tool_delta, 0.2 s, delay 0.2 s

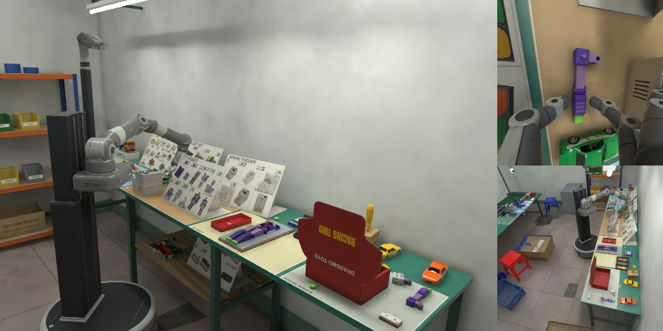R -461 724 2392, -14 94 -32, -77 -31 -56, 33, tips 0 -29 176, 30 122 159, 0 27 178, -30 123 158. Base. Camera 1558, 1 24 97, 100 -3 0

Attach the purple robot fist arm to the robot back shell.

R500501503499500500487t500506500i500503498m500493500r500501499 B500500500
